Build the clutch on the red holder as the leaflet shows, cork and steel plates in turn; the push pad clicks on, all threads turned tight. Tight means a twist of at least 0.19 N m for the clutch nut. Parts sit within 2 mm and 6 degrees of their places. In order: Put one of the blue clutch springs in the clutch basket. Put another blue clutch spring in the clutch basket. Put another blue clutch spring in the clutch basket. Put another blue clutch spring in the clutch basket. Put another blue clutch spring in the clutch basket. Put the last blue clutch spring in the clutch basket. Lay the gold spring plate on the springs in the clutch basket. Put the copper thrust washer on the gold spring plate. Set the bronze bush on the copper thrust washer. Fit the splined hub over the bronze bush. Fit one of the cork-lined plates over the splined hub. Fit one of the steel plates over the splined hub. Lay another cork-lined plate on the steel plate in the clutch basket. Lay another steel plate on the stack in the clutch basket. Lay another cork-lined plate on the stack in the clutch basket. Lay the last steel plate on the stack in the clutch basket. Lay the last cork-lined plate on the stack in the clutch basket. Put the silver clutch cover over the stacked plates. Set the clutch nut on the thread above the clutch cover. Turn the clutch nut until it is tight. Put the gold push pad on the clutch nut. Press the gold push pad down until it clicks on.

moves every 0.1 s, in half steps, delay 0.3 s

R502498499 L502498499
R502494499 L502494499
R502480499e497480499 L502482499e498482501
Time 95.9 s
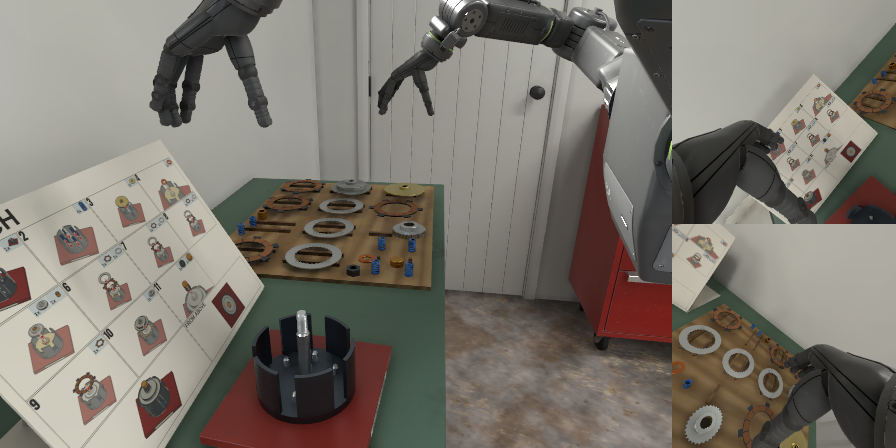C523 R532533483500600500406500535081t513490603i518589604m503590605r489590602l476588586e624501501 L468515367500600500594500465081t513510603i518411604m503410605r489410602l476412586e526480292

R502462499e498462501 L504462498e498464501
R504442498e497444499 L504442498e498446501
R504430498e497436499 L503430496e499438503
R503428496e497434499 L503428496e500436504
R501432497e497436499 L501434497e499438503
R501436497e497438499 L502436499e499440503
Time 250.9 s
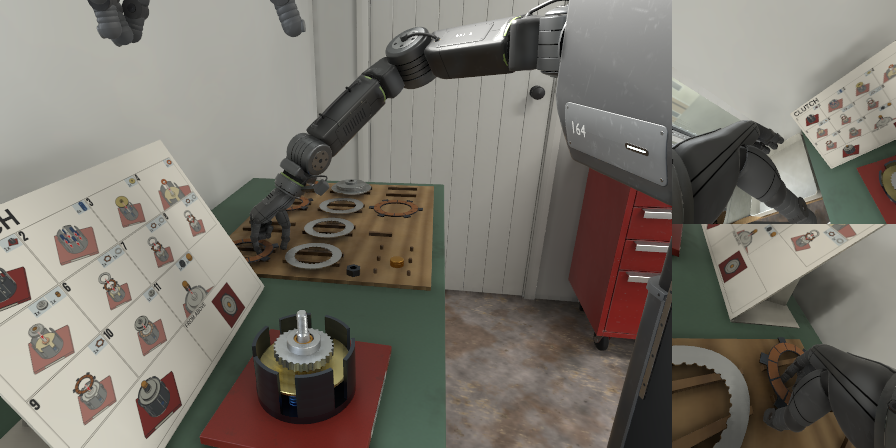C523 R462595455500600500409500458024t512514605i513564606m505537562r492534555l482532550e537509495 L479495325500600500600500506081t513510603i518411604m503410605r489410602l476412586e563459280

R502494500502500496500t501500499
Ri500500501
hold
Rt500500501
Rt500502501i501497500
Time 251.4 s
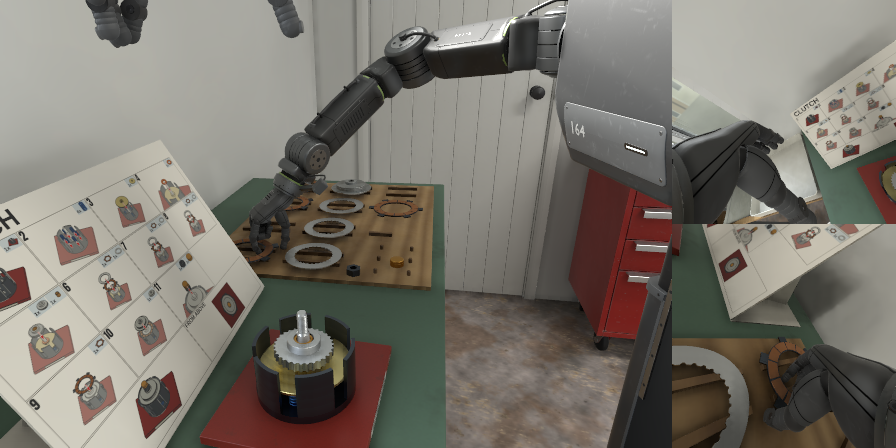C523 R462595455501600501409502458024t512514605i512565605m505537562r492534555l482532550e537509495 L479495325500600500600500506081t513510603i518411604m503410605r489410602l476412586e563459280

Rt500504501i501494500
Rt499505500i500494500
Rt500505500i500494500
Rt500505500i500494500
Rt500502499i500497499
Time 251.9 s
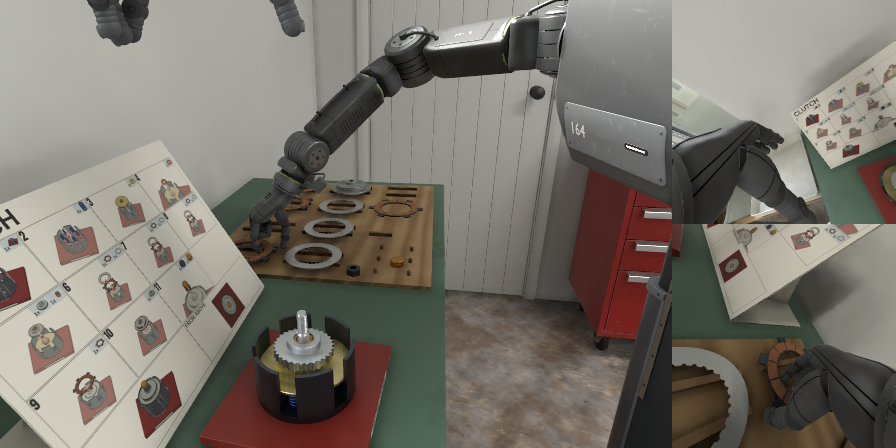C523 R462594455502600501409503458022t513515605i513564606m505537562r492534555l482532550e537508495 L479495325500600500600500506081t513510603i518411604m503410605r489410602l476412586e563459280

Rt500510497i501489497m500500499r500500499l500501499
Rt502519495i503481494m500500497r500500498l500500498
Rt502525492i504477491l501500498
Rm500500497r500500498l501500498
R502496498i502486495m500500497r500500498l501500498
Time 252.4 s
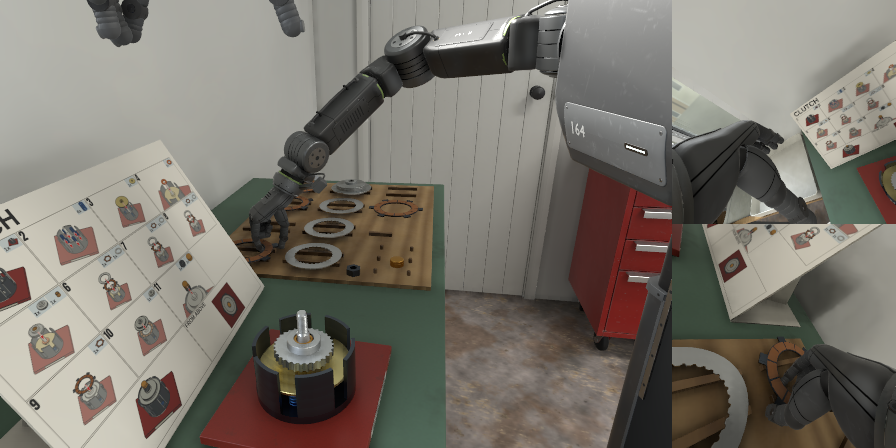C523 R462594455502600501409503458015t513520604i513557605m505537561r492534554l482533550e537508495 L479495325500600500600500506081t513510603i518411604m503410605r489410602l476412586e563459280

Rt502512496r500500498l500500498
Rt502513495m500500497r500500498l500500498
Ri500490495r500500498l500500498
Rt502514494m500500498r500500498
Rt503514495m500500498l500500499
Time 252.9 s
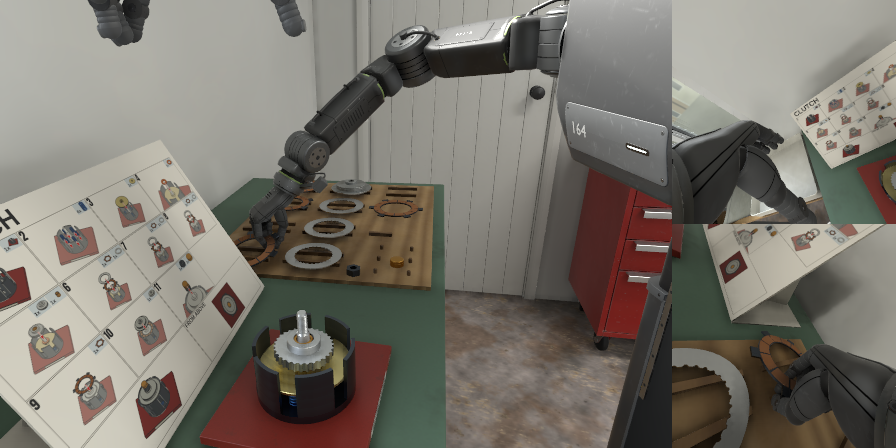C523 R462594455502600501409503458000t513531602i516543602m505537557r492534551l483533546e537508495 L479495324500600500600500506081t513510603i518411604m503410605r489410602l476412586e563459280

Rt503507498i501497499m500500501r499500500l500500501
Rt502494501i499511502m500500502r500500503
Rt501484502i498520503m500500506l500500503
Rt501482503i498521503l500500503
Rt500484502i499512502r500500502
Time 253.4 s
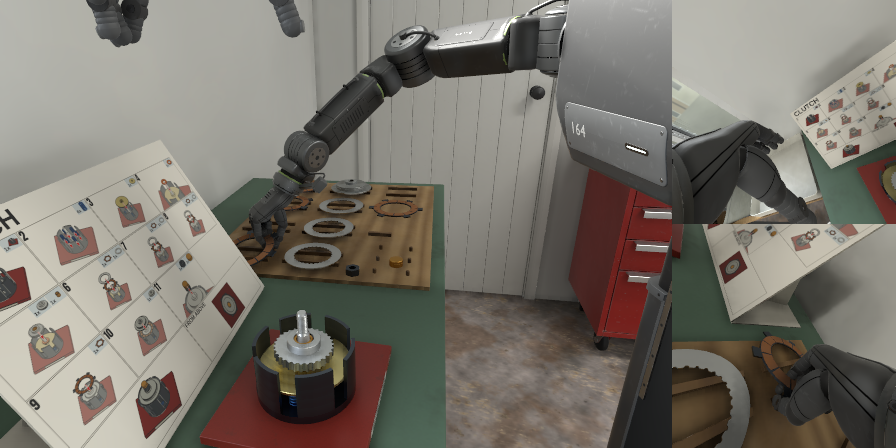C523 R462594455502600501410503457000t511531602i515544602m505537555r492534550l482533545e536508495 L479495325500600500600500506081t513510603i518411604m503410605r489410602l476412586e563459280

R504498500t500494500m500500503
Rt500499500r500500502l500500502
Rt500502500i500499500
Rr500500502
hold
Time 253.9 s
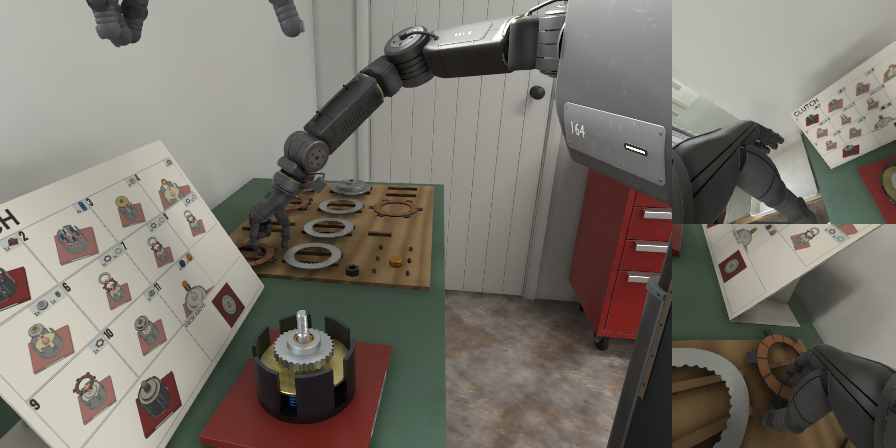C523 R462594455502600501409503458026t513512604i513565606m505536562r492534554l482533549e537508495 L479495325500600500600500506081t513510603i518411604m503410605r489410602l476412586e563459280

R502492500
R502482500
R500464504
R499448508e504476508
R497446510
R497454512
R499470508
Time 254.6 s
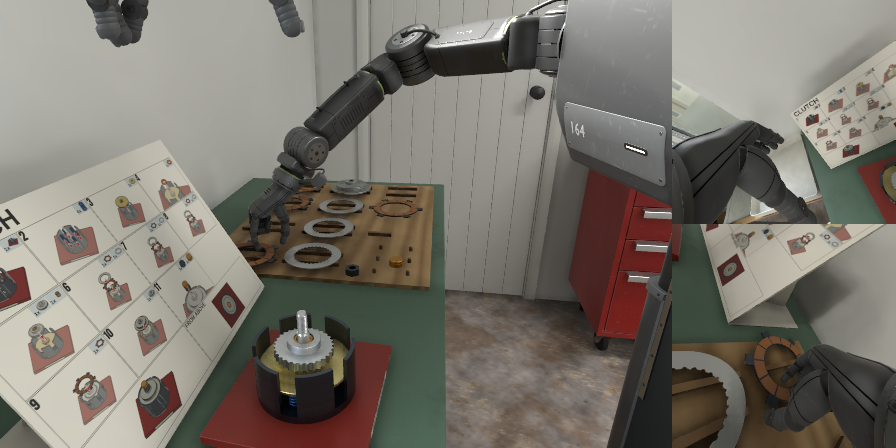C523 R461591456502600501409502458024t513514605i513565606m505537562r492534556l482533550e537507496 L479495325500600500600500506081t513510603i518411604m503410605r489410602l476412586e563459280

hold
hold
hold
hold
R502496498500492502500
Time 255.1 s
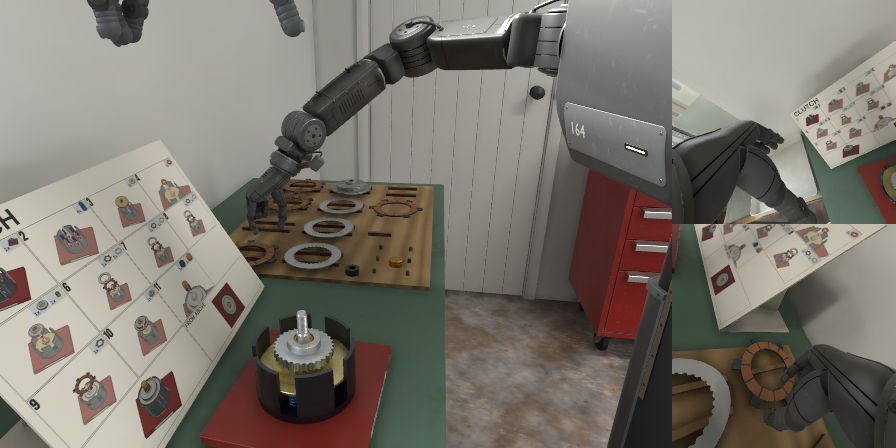C523 R461584457502600501409503458024t513514605i513565606m505537562r492534556l482533550e539504497 L479495325500600500600500506081t513510603i518411604m503410605r489410602l476412586e563459280

R500496498500486502500
R500496498500480504500
R500496498498480504500
R502498498498484504500
hold
hold
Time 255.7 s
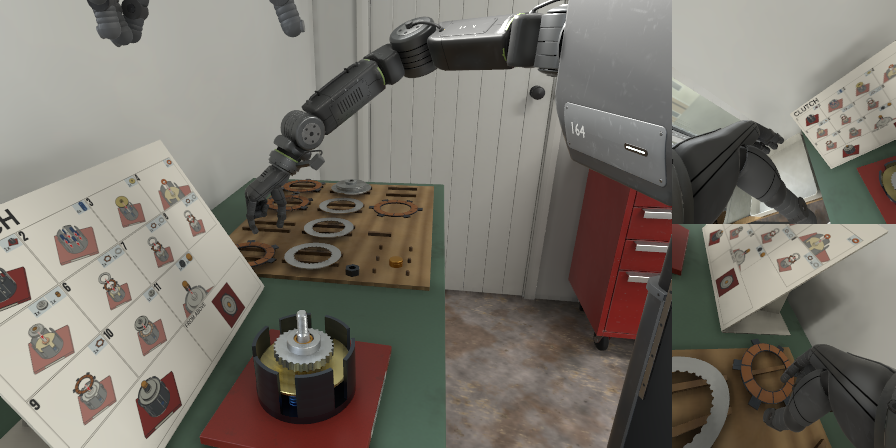C523 R460584457502600501412502453024t513514605i513565606m505537562r492534556l482533550e539504497 L479495325500600500600500506081t513510603i518411604m503410605r489410602l476412586e563459280

hold
hold
R502498500
hold
hold
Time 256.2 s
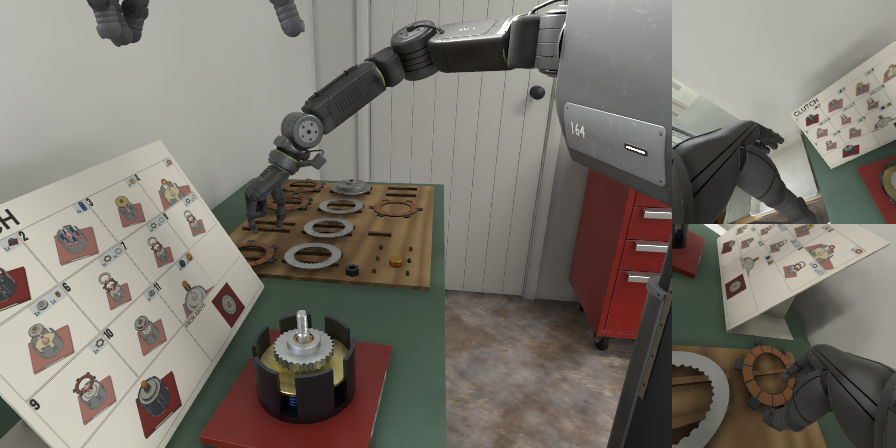C523 R460584457500600500416500446024t513514605i513565606m505537562r492534556l482533550e540506498 L479495325500600500600500506081t513510603i518411604m503410605r489410602l476412586e563459280

R504508496
R505518492
R509534487
R509544487
R509548489e483516483
R508546494
R506534496500500500500
R504524498
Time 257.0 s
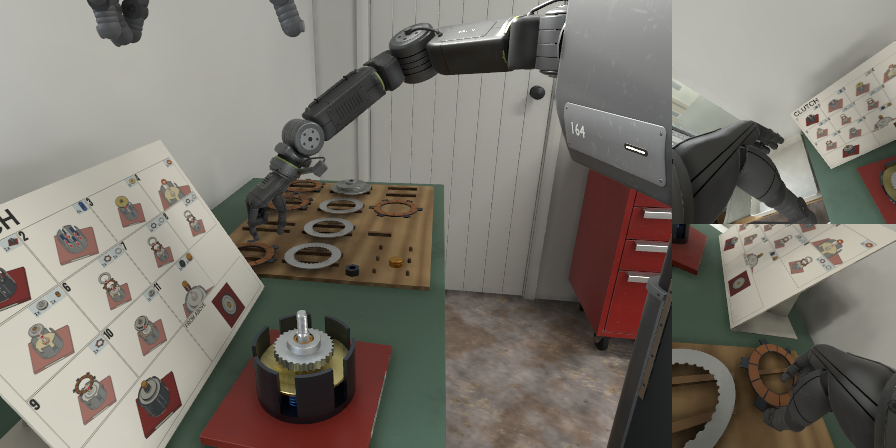C523 R461588456500600500416500446024t513514605i513565606m505537562r492534556l482533550e539507497 L479495325500600500600500506081t513510603i518411604m503410605r489410602l476412586e563459280

R502512500
hold
hold
hold
hold
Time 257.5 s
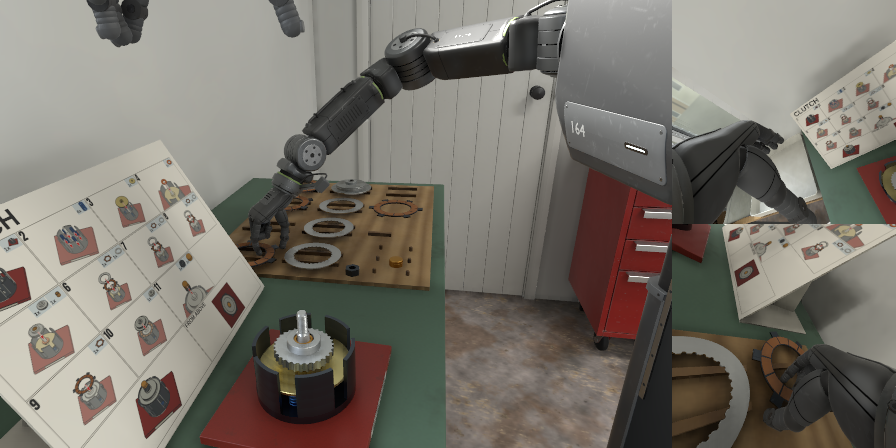C523 R461594455500600500415500447024t513514605i513564606m505537562r492534556l482533550e537510495 L479495325500600500600500506081t513510603i518411604m503410605r489410602l476412586e563459280

R502500500502500498500
R502498500502500496500i500501500
R502496500504500496500i500501499
R502494500504500496500
hold
R502494498
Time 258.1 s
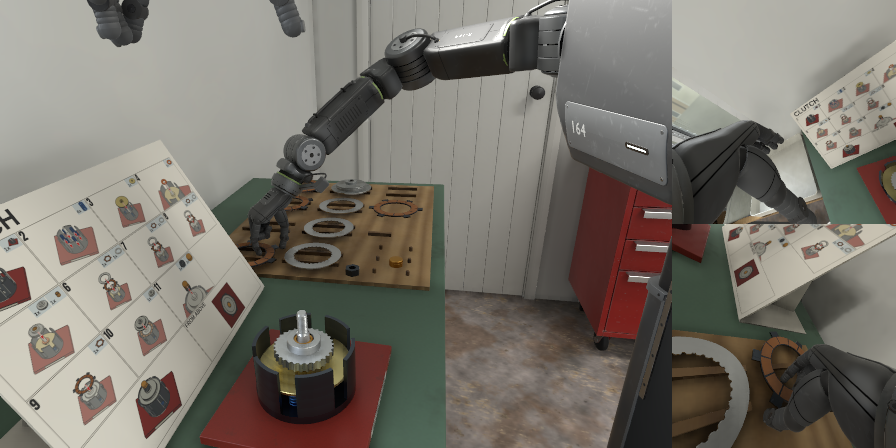C523 R461594455501600500415501447024t513514605i513564606m505537562r492534556l482533550e537510495 L479495325500600500600500506081t513510603i518411604m503410605r489410602l476412586e563459280

Ri500500501
R504496498t500503500i500498501
Rt500505500i500495501
Rt500505500i500494500
Rt500505500i500493500
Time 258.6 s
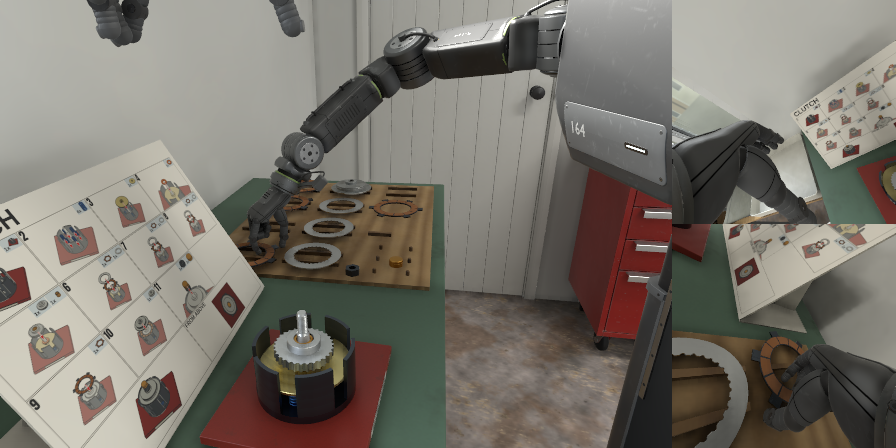C523 R461594455502600502415503447024t513514605i513565605m505537562r492534556l482533550e536509494 L479495325500600500600500506081t513510603i518411604m503410605r489410602l476412586e563459280

Rt500505500i500493500
Rt500505500i500493500
Rt500504499i501494499
Rt501513496i502486495m500500498r500500498l500500498
Rt502522492i504478491m500500497l501500498
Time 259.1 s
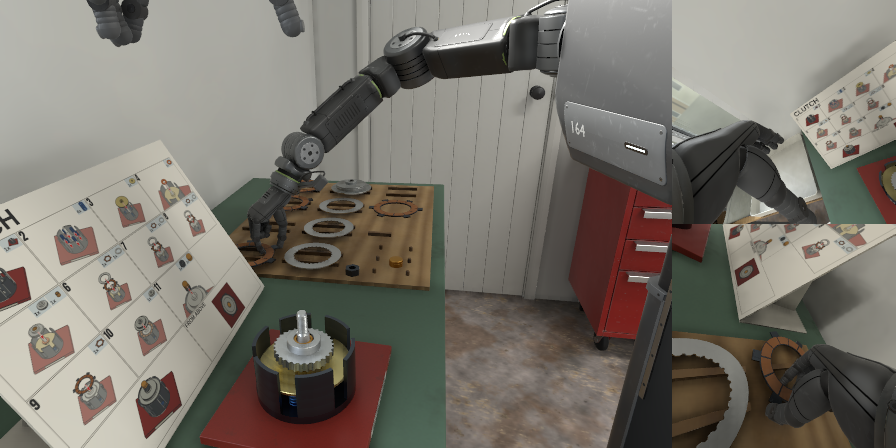C523 R461594455502600502415503447015t513520605i513558606m505537562r492534556l482533550e536509494 L479495325500600500600500506081t513510603i518411604m503410605r489410602l476412586e563459280

Rt502525491i504477490r500500497
Rt502525491m500500497l501501498
Ri501477491r500500498
Rt505524492m500500497r500500498l500500498
Rr499500498l500500498
hold
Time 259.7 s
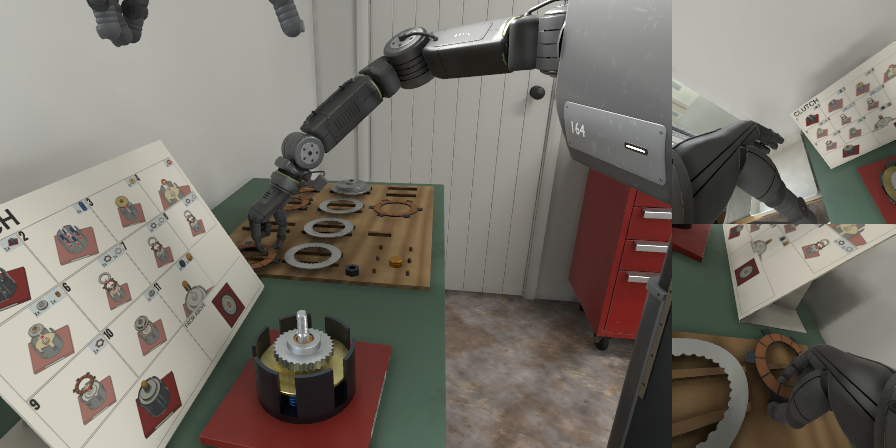C523 R461594455502600502415503447012t511522604i518555606m505537559r492534553l483533548e536509494 L479495325500600500600500506081t513510603i518411604m503410605r489410602l476412586e563459280

Rt507523492i500476490m500500498r500500498l500500498
hold
hold
R498490500t507525492i504479492m500501498r500501498l500501499
R498482500
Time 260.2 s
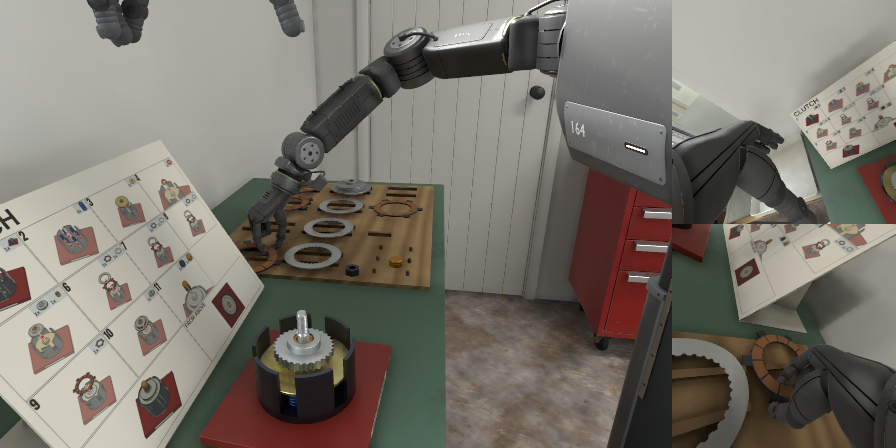C523 R462594455503600502416503447012t511521604i514555605m505537556r492534550l482533545e536509494 L479495325500600500600500506081t513510603i518411604m503410605r489410602l476412586e563459280

R500458500
R508438498500500500500
R530424494500494500500t504526491r499501499l500501499
R557424488500488500500
R595438482498478500500t499524491i503478491
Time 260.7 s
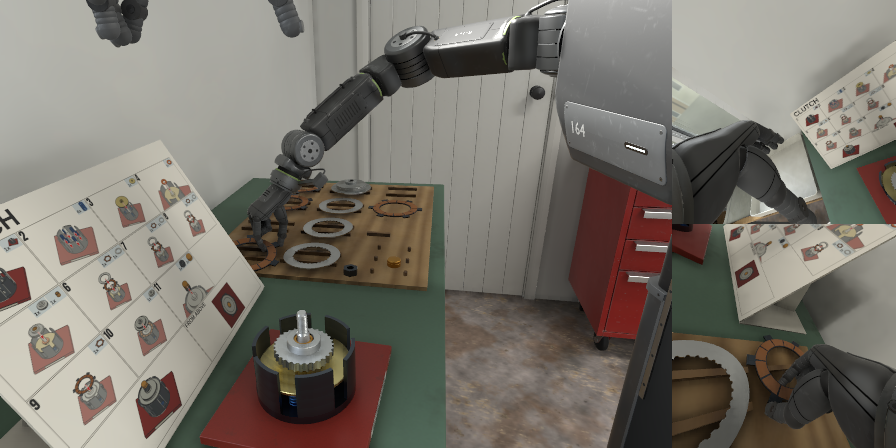C523 R462592455503600502416503446013t514520605i514554605m506538553r492535548l482534543e537508495 L479495325500600500600500506081t513510603i518411604m503410605r489410602l476412586e563459280

R625452476498472500500e578478555 Le496502502
R644464471498466500500e588486555
R654468462498464500500
R649468449498464500500t498523492i504476490r500501500
R638466431498464498500
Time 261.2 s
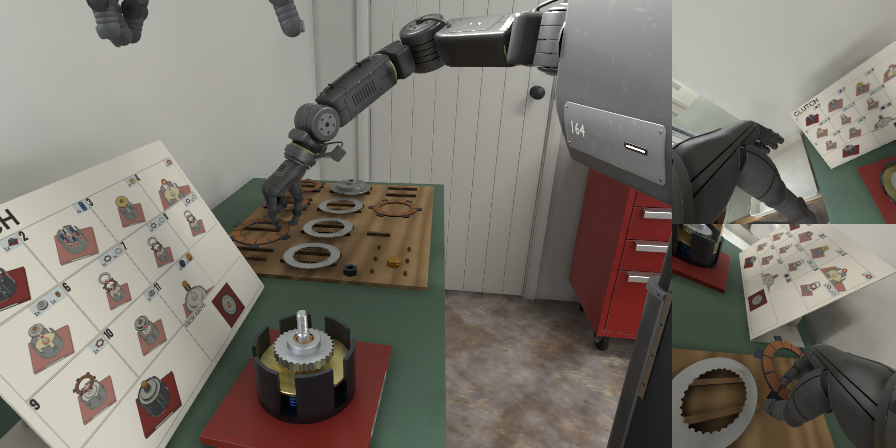C523 R470580453502600502419503441012t517522604i512555605m506538553r491535547l482535542e546502503 L479495325500600500600500506081t513510603i518411604m503410605r489410602l476412586e563459280

R617462409498464498500
R593460388498464498500t507522492i491476489
R560458370498466500500t513520493i489477489e438480470
R529460358498468500500t516520493e400472446
R499462352498470500500i500476490e377468424
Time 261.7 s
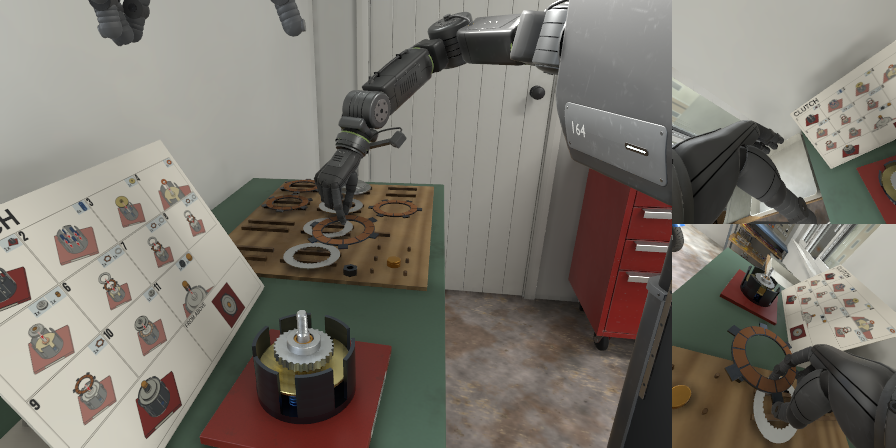C523 R500573443501600502437502423007t506525603i528552605m506538553r491536547l482535542e561502511 L479495325500600500600500506081t513510603i518411604m503410605r489410602l476412586e563459280

R479466349498472500500t505524491i502477491e368470402
R462470348498476500500e371472390
R452476349498478500500t498525491i498476489e378478375
R448482347498478500500e390488369
R446488347496480500500t502524492e403496364
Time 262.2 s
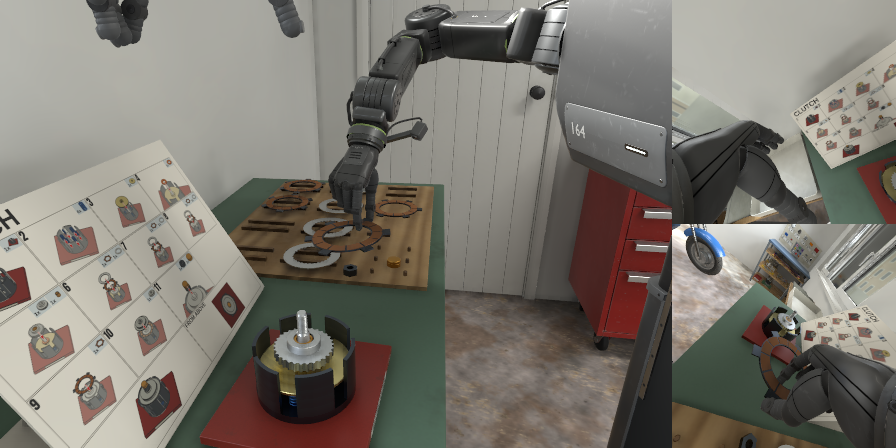C523 R505566417501600502455502411013t520521604i519555606m506538553r491536547l482535542e544497501 L479495325500600500600500506081t513510603i518411604m503410605r489410602l476412586e563459280

R449492351496480502500i503477491
R455494359496482502500
R465496384496486502500t497524492
R477498415498490502500i498476489
R487498451498494502500t501524492i497475489
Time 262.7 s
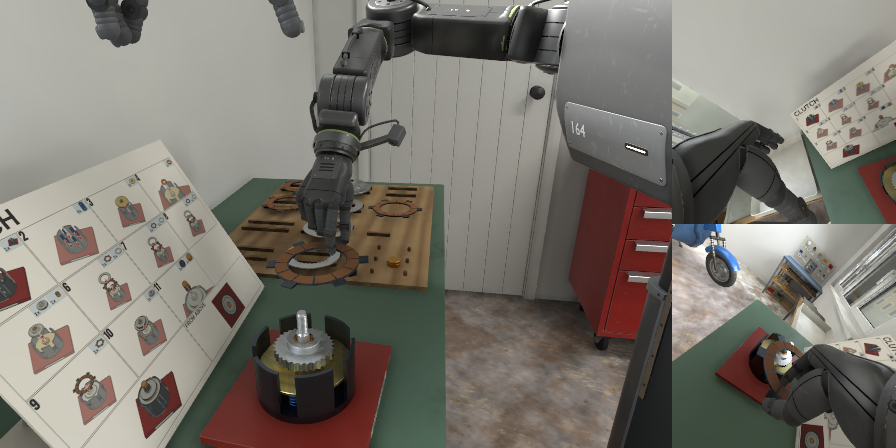C523 R495563388501600502468502405012t520522604i514555606m506538553r491536547l482535542e523494477 L479495324500600500600500506081t513510603i518411604m503410605r489410602l476412586e563459280

Rt505524492
Rt506524491i500476490
R500498500i503478491
Rt499524491
R500498500498500500500
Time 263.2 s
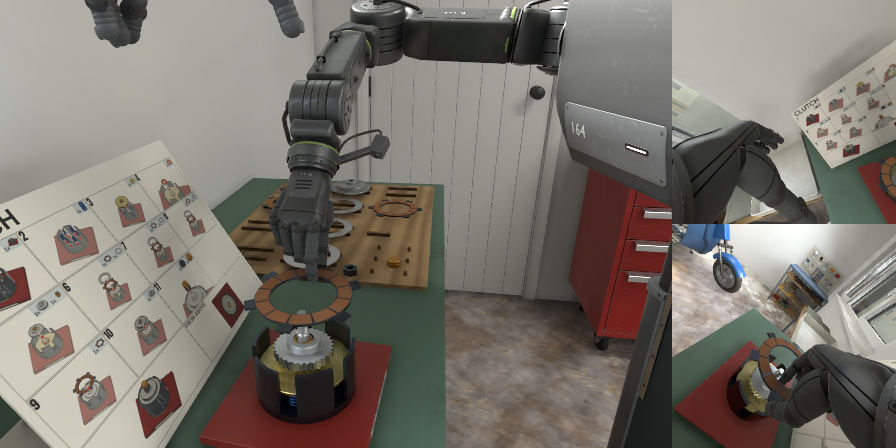C523 R490562371500600501475501403013t516521605i513555605m506538553r491536547l482535542e516496462 L479495324500600500600500506081t513510603i518411604m503410605r489410602l476412586e563459280

Rt496522492i504477491
R502498502
R502500502500498500500
R502504502502492502500t496523492
R500510502504482504500
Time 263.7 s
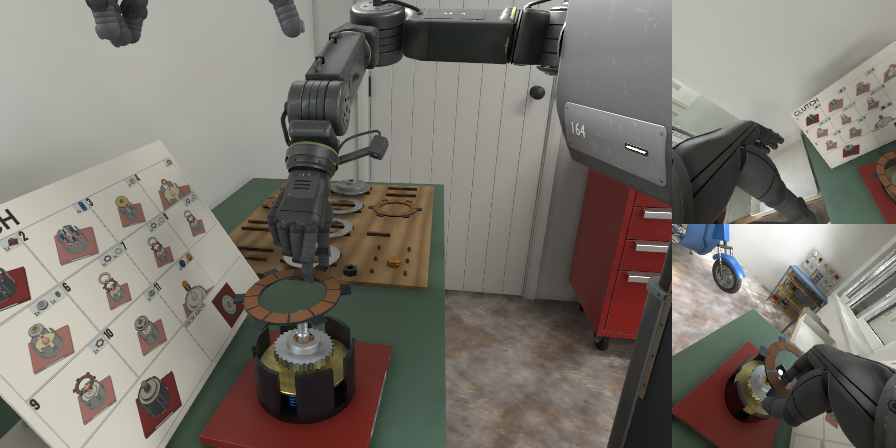C523 R489562371500600500475500403011t520522604i512555605m506538553r491536547l482535542e516497461 L479495324500600500600500506081t513510603i518411604m503410605r489410602l476412586e563459280

R500522502504468506500
R498536504506456508500
R498554504506460508500e495544482
R498564504504472506500e495544478
R502564504502484502500
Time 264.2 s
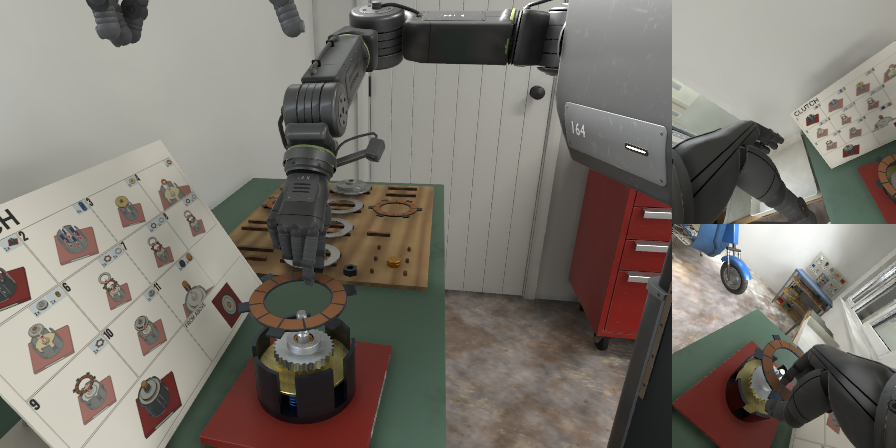C523 R489564371499600502483502402012t515522604i512556606m506538553r491536547l482535542e516498461 L479495324500600500600500506081t513510603i518411604m503410605r489410602l476412586e563459280

R502554502
R504538502i504476490
R502524502
hold
hold
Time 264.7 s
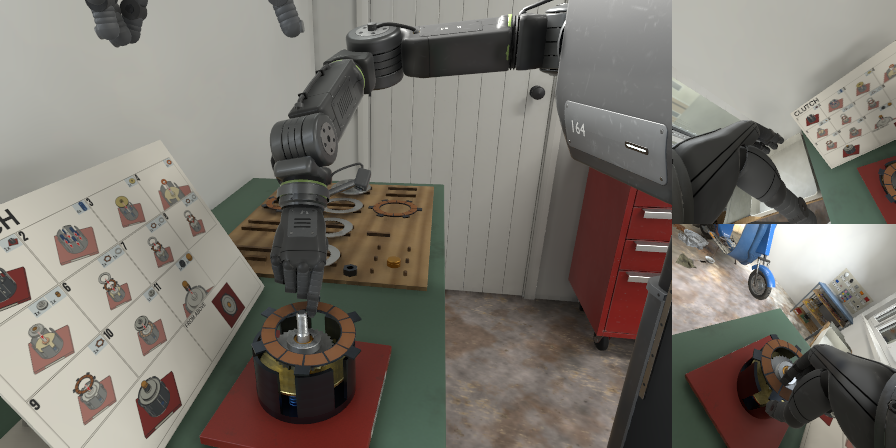C523 R488574371496600504501504400012t514522604i513556606m506538553r491536547l482535542e515507458 L479495324500600500600500506081t513510603i518411604m503410605r489410602l476412586e563459280

R504502502
R504500502500500502500
Rt502511496i499491496
hold
hold
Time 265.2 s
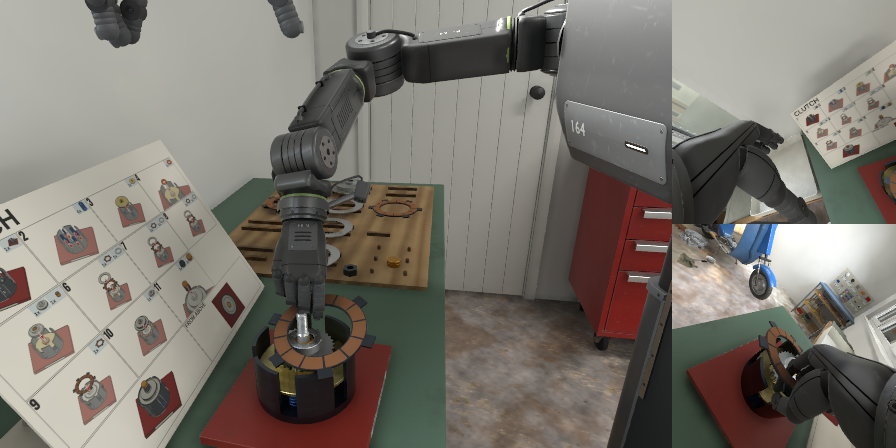C523 R488578371496600504502504400000t513534601i518541601m506538553r491536547l482535542e515509457 L479495324500600500600500506081t513510603i518411604m503410605r489410602l476412586e563459280

Rt501508497i496492496
Rt500503499i497496498
Rt500500499i501500500
Rt500499500i502501500
Rt500499500i501502500
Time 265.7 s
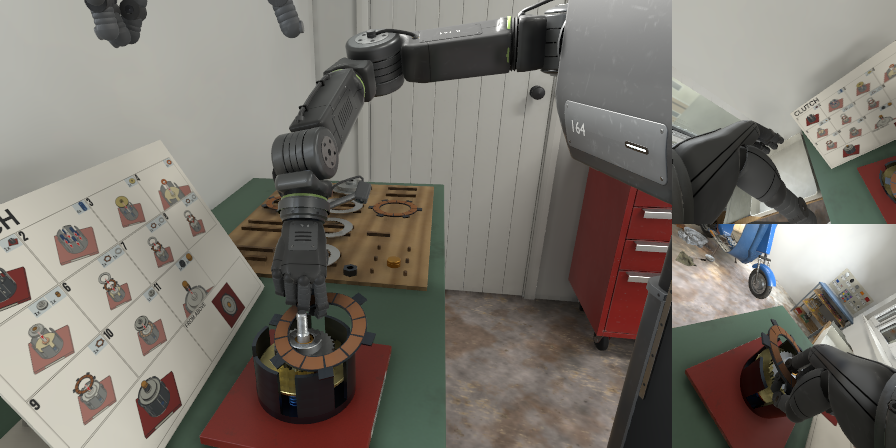C523 R488578371495600504501504400000t513534601i520541601m506538553r491536547l482535542e515508458 L479495324500600500600500506081t513510603i518411604m503410605r489410602l476412586e563459280

Rt500498500i501502500
Rt500490501i501510502m500499502r500499502l500499502
Rt500484503i498517504m500498504r500499503
Rt500484502i496516503m500498507r500498506l501498505
Rt500491501i495511501l500499503
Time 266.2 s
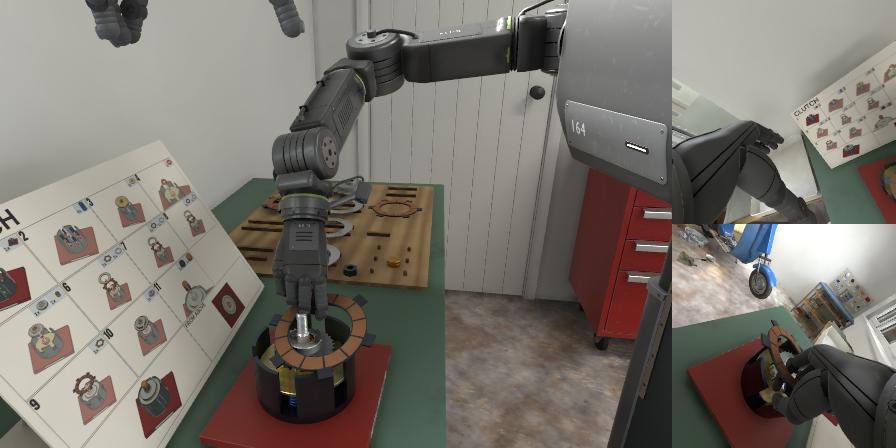C523 R488578371495600504502504400000t513531601i521544602m506538553r491536547l482535543e515508458 L479495324500600500600500506081t513510603i518411604m503410605r489410602l476412586e563459280

Ri496506500m500501505r500500503
Rt500500501i495505500r500500502l500500501
Rr500500502l501500501
Ri496503500l501500501
Rr500500501l500500501
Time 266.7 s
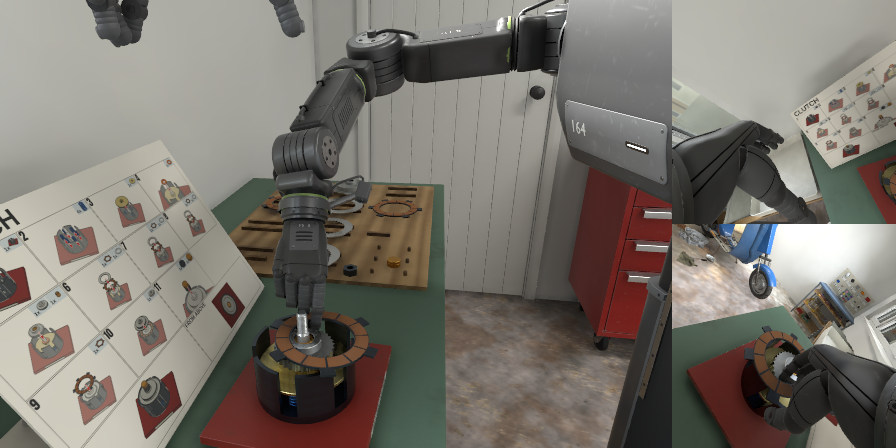C523 R488578371495600504502504400022t513515604i516563605m506536560r491534553l481533547e515508458 L479495324500600500600500506081t513510603i518411604m503410605r489410602l476412586e563459280

Rl500500501
Rl500500501
hold
Rl501500501
R502496500
R502486500i500501501
R502468500
R502440500i501501500
R502418502i501499500
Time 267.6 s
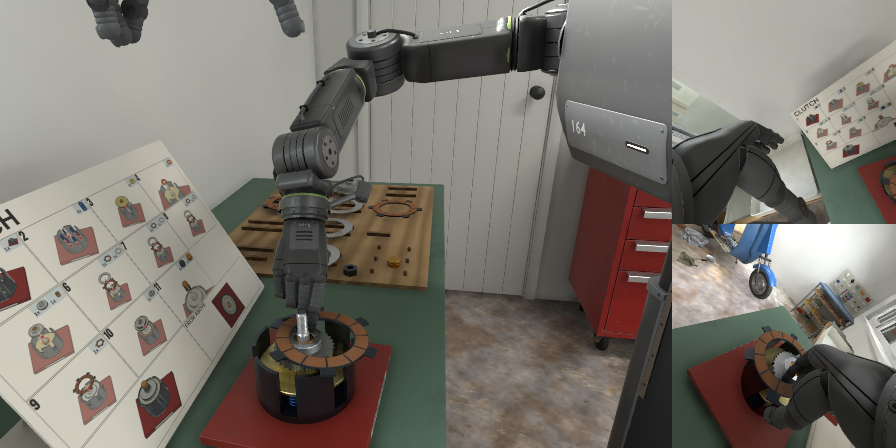C523 R488578372495600504502504400023t513515605i511565605m506537562r491534555l482533550e515508458 L479495324500600500600500506081t513510603i518411604m503410605r489410602l476412586e563459280

R502416502i501498500e500456508 Le496500504
R504432502i501498500e500460502
R502456502e500474500
hold
hold
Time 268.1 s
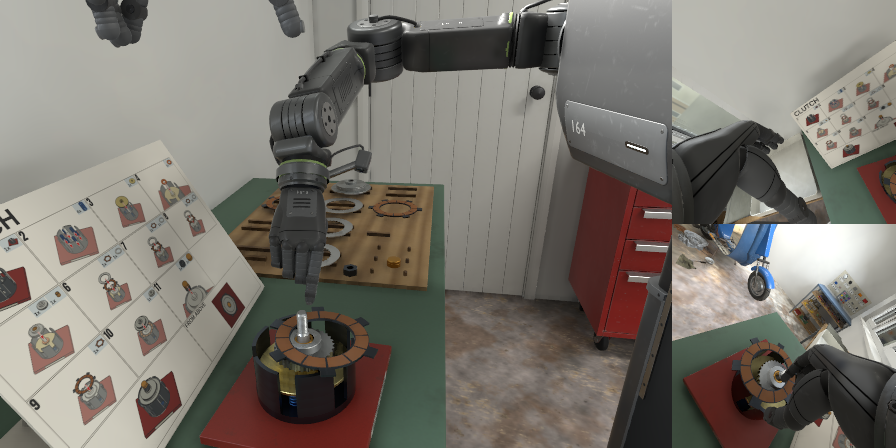C523 R488566371495600504501504400023t513515605i512565606m506537562r491534555l482533550e515503459 L479495324500600500600500506081t513510603i518411604m503410605r489410602l476412586e563459280

hold
hold
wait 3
R504500504
hold
hold
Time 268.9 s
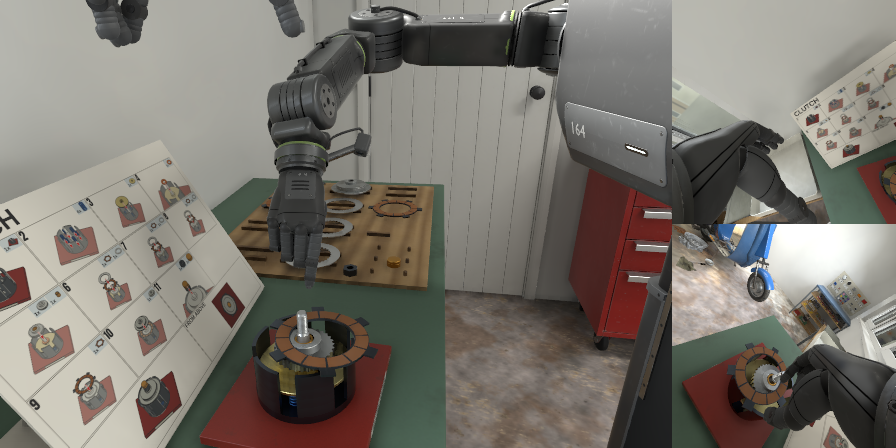C523 R488562371495600504502504400022t513515605i513564606m506537562r491534555l482533550e515499460 L479495324500600500600500506081t513510603i518411604m503410605r489410602l476412586e563459280

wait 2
R502506502500498500500
R504518502498494502500
R508536501496486502500
R512552501494482504500
R512560501494482504500
R510558501496486504500
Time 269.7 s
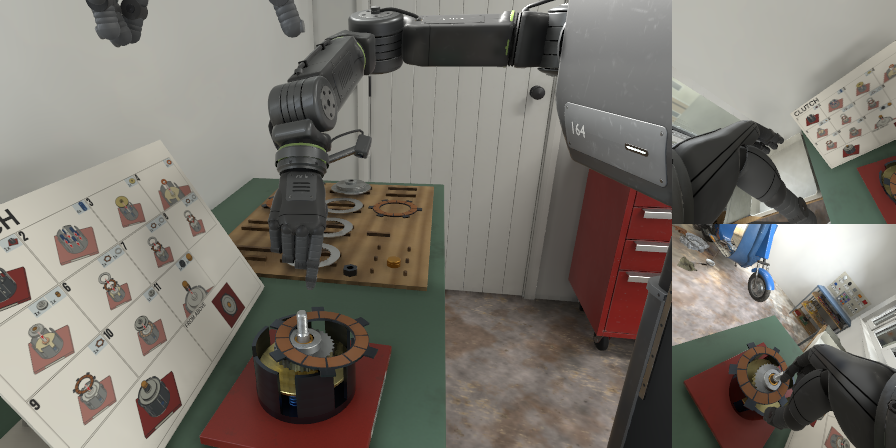C523 R489563372495600504503504400022t513515605i513564606m506537562r491534555l482533550e515500460 L479495324500600500600500506081t513510603i518411604m503410605r489410602l476412586e563459280

R506548502
R506538502
R504528502
R504518502
hold
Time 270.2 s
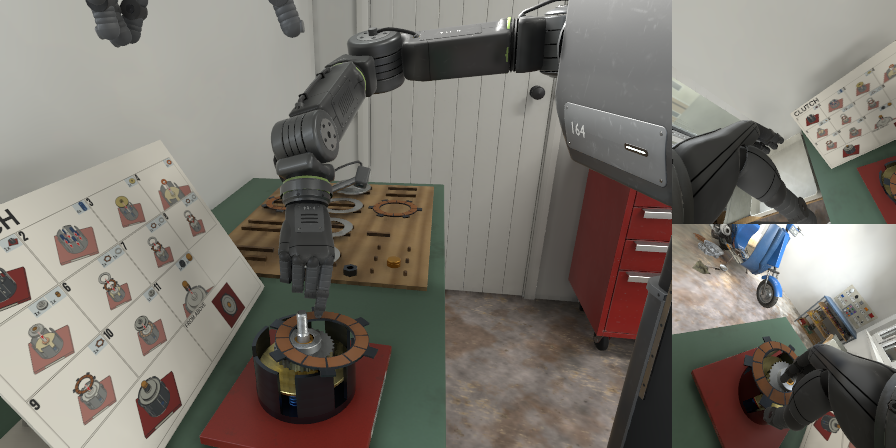C523 R490574372492600501513501401022t513515605i513564606m506537562r491534555l482533550e516508460 L479495324500600500600500506081t513510603i518411604m503410605r489410602l476412586e563459280

R502504502
hold
Rt500503500i500496500
Rt500506500i500494500
Ri500494500
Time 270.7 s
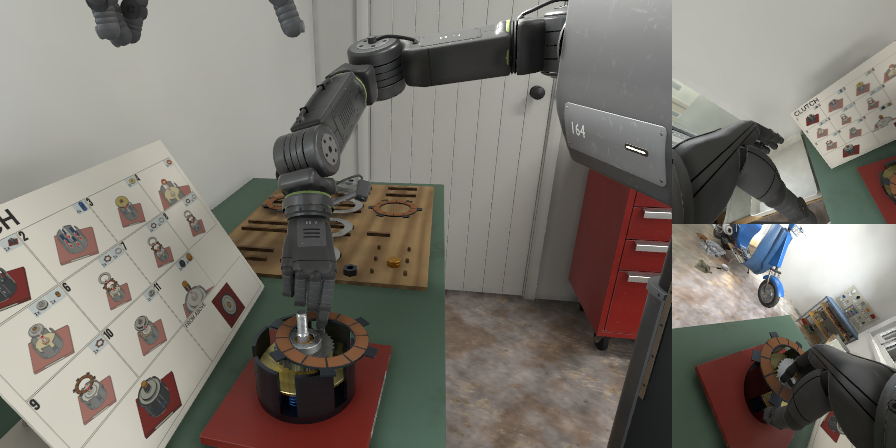C523 R490578372492600500513501401022t513515605i513564606m506537562r491534555l482533550e516511459 L479495324500600500600500506081t513510603i518411604m503410605r489410602l476412586e563459280

Rt500505500i500493500
Rt500505500i500493500
Rt500506498i500493498
Rt501515495i502486495m500500498r500500498l500500499
Rt502524491i504478491m500500497l500500498
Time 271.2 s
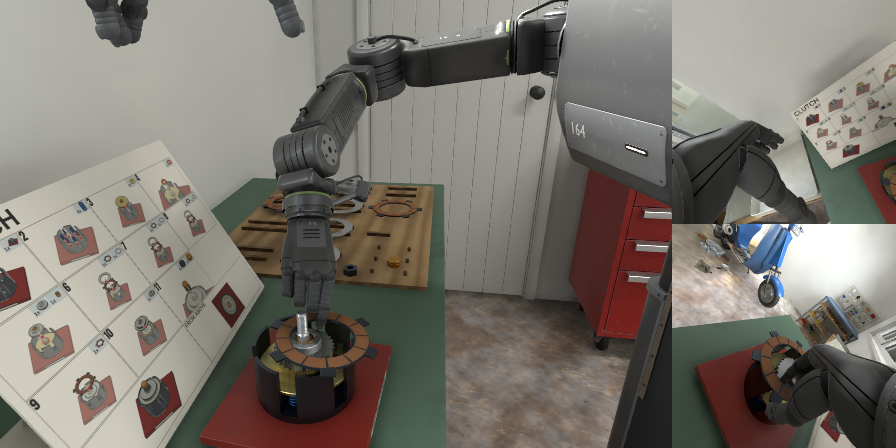C523 R490578372492600500513501401015t513520605i513558606m506537562r491534555l482533550e516511459 L479495324500600500600500506081t513510603i518411604m503410605r489410602l476412586e563459280

Rt503525491i504477491r500500497
Rt502524492m500500497l501500498
Rr500500498l501500498
Rm500500497r500500498
Rt504524492r500500498l500500498
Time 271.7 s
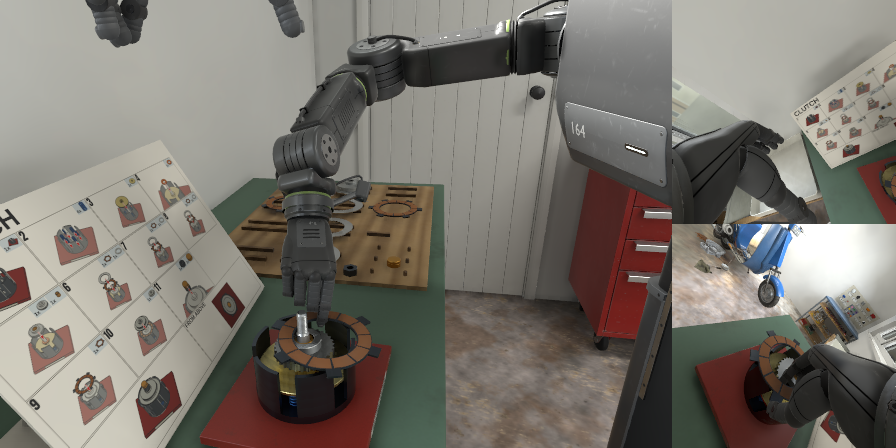C523 R490578372492600500513501401012t513522604i515556605m506537559r492534553l482533548e516511459 L479495324500600500600500506081t513510603i518411604m503410605r489410602l476412586e563459280

hold
Rm500500498r500500498l500500498
hold
R502494502
R502488502t505523492m500501498r500501499l500501499
R502482502500508498500e498482500
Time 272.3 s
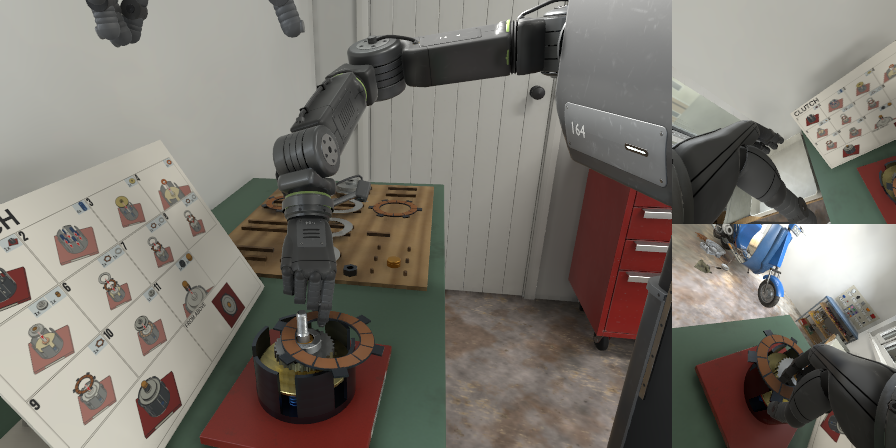C523 R490578372492600500513501401012t512522604i515556606m506537555r492534549l482533544e516511459 L479495324500600500600500506081t513510603i518411604m503410605r489410602l476412586e563459280

R502476502500520498500
R500474502502536494500
R500476502501550492500r500501499l500501499
R498480500501560490500
R498484500501562490500
